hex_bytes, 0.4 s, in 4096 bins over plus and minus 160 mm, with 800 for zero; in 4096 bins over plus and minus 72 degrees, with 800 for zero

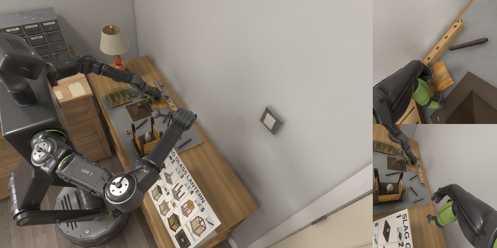R 40 787 594, -1 100 1, 18 -1 98, 41, tips 15 19 124, 24 75 126, 6 75 125, -10 41 66, -22 39 59. L -115 1116 1044, 4 100 2, -98 5 -19, 12, tips 16 -16 107, 21 -42 64, 6 -44 74, -10 -40 67, -21 -39 60. Base. Camera 1130, 6 78 62, 100 -8 0

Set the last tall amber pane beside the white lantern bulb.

80080080080080080091B80080080080080080080080080080080080080080080080B7E3763800800800E21800800800800800800800800800800800800800800800800800800
